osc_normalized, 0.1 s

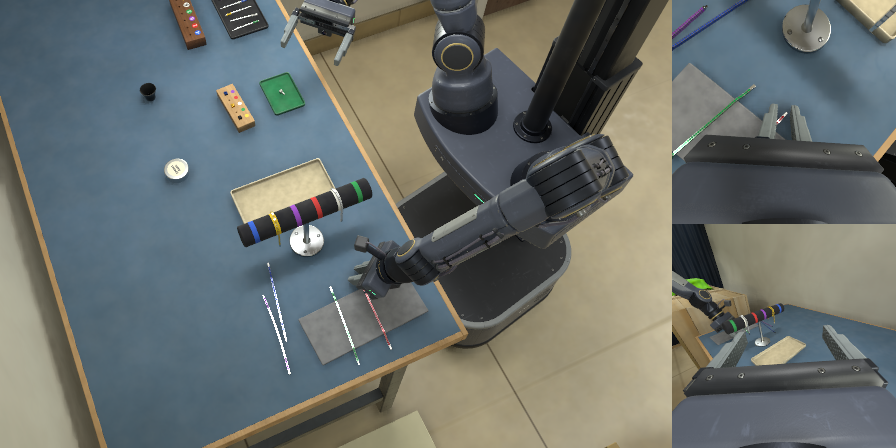R 353 -351 233, 84 54 -7, 54 -84 4, 110. L 523 50 15, 23 -48 -85, -90 -44 0, 18. Camera 943 488 1402, -29 -36 -89, -80 60 2

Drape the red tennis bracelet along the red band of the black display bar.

[0.000, 0.000, 0.000, 0.000, 0.000, 0.000, -1.00, 0.000, 0.000, 0.003, 0.000, 0.000, 0.000, 0.85]
